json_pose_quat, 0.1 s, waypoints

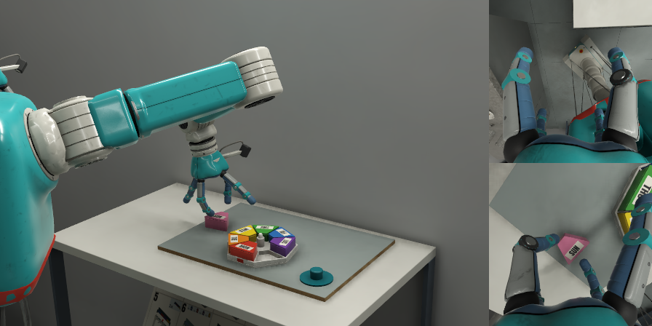R 381 -514 60, -4 -20 -98, -76 64 -11, 48, tips 0 -31 123, 96 0 108, 0 31 123, -95 0 110. L 351 -52 282, 0 0 -100, 0 -100 0, 126, tips 0 73 123, 73 0 123, 0 -73 123, -73 0 123. Base. Camera -1050 -451 621, 95 -8 -31, -9 -100 -3
{"right": {"position": [0.381, -0.514, 0.060], "rotation": [0.059, 0.416, -0.904, 0.085], "gripper": 0.048, "thumb": [0.000, -0.031, 0.123], "index": [0.096, 0.000, 0.108], "middle": [0.000, 0.031, 0.123], "ring": [-0.095, 0.000, 0.110]}, "left": {"position": [0.351, -0.052, 0.282], "rotation": [0.002, -1.000, -0.002, 0.001], "gripper": 0.126, "thumb": [0.000, 0.073, 0.123], "index": [0.073, 0.000, 0.123], "middle": [0.000, -0.073, 0.123], "ring": [-0.073, 0.000, 0.123]}, "base": [0.000, 0.000, 0.000]}

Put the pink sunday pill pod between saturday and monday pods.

{"right": {"position": [0.380, -0.514, 0.041], "rotation": [0.057, 0.411, -0.906, 0.085], "gripper": 0.051, "thumb": [0.000, -0.032, 0.124], "index": [0.096, 0.000, 0.109], "middle": [0.000, 0.033, 0.123], "ring": [-0.097, 0.000, 0.108]}, "left": {"rotation": [0.003, -1.000, 0.002, 0.000]}, "base": [0.000, 0.000, 0.001]}
